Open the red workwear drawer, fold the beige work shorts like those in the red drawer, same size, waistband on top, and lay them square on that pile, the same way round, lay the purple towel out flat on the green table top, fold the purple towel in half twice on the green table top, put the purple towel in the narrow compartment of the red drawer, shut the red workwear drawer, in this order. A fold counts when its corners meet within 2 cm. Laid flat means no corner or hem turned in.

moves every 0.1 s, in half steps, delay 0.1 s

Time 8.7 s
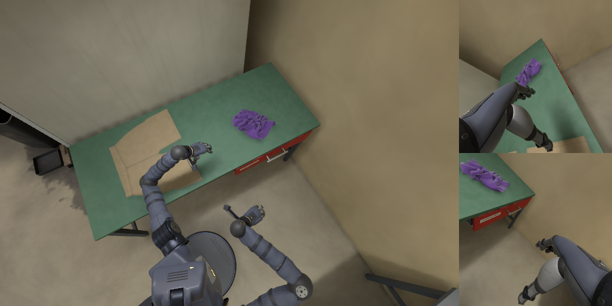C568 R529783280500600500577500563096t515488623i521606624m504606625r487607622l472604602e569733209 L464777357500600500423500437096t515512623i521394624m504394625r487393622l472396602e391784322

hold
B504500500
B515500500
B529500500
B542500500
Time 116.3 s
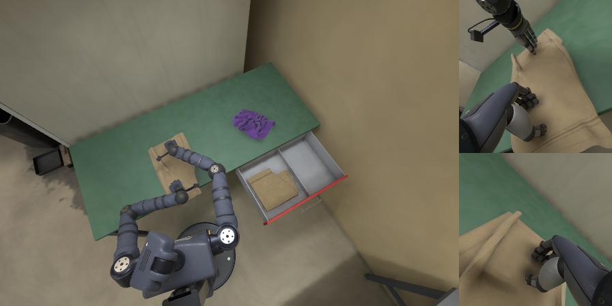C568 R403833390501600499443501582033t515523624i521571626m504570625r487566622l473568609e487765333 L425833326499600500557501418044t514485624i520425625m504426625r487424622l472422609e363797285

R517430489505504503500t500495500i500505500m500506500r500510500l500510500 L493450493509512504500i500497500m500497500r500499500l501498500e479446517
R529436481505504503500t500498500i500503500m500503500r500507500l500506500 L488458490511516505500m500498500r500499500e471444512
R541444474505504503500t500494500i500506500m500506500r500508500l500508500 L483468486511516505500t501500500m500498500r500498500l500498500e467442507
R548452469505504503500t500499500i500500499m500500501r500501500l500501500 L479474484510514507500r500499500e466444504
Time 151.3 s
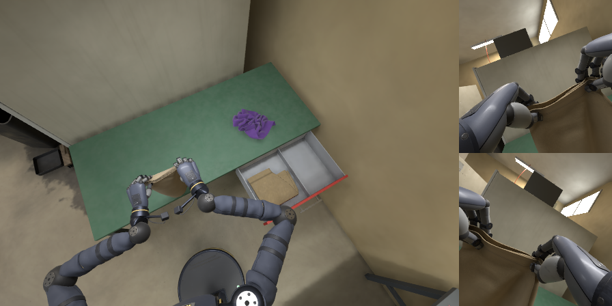C568 R447713321455573551466433566000t516545622i522559627m504557626r487549622l472552609e555714270 L418716308502570571535566434000t515463626i521448626m503449627r487453621l472451609e355713217

hold
hold
hold
hold
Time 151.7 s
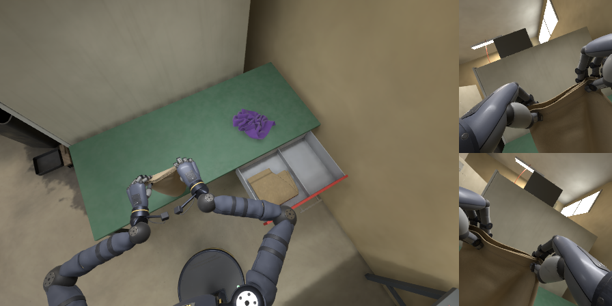C568 R447713321455573551466433566000t516545622i522559627m504557626r487549622l472552609e555714270 L418716308502570571535566434000t515463626i521448626m503449627r487453621l472451609e355713217

hold
hold
hold
hold
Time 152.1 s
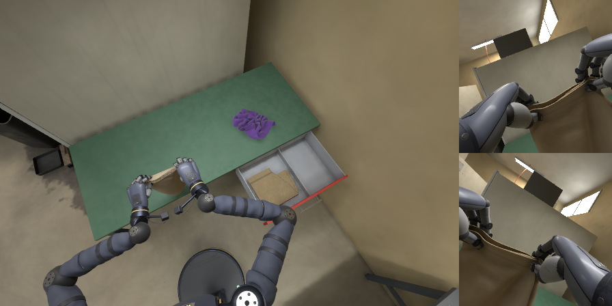C568 R447713321455573551466433566000t516545622i522559627m504557626r487549622l472552609e555714270 L418716308502570571535566434000t515463626i521448626m503449627r487453621l472451609e355713217

hold
hold
hold
hold
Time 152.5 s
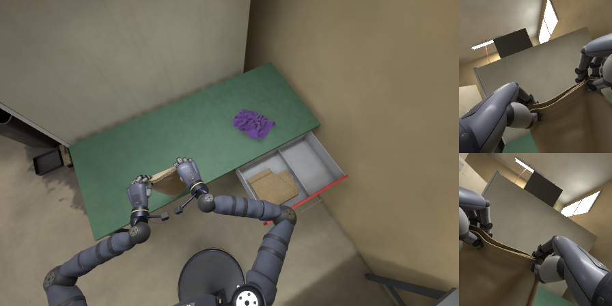C568 R447713321455573551466433566000t516545622i522559627m504557626r487549622l472552609e555714270 L418716308502570571535566434000t515463626i521448626m503449627r487453621l472451609e355713217

hold
hold
hold
hold
